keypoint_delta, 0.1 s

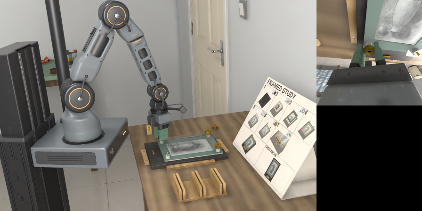R -38 657 1509, 0 100 0, 48 0 -88, 26. Base. Camera 711, -3 33 94, 100 8 0

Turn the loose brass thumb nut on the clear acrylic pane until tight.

R500500500492500514507500487 B500500500
